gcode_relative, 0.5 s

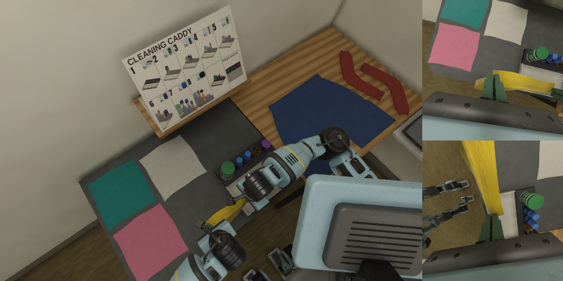R 426 12 268, 1 -2 -100, 100 0 1, 2. L 429 197 301, 44 1 -90, 0 -100 -1, 3. Base. Camera 369 233 1210, 32 -24 -92, -60 -80 0

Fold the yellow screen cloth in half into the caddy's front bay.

T1 G91 G1 X-5.3 Y48.3 Z-22.7 A0.0 B0.0 C0.0 S0.4
T2 G91 G1 X-4.8 Y48.6 Z-22.6 A0.0 B0.0 C0.0 S0.1
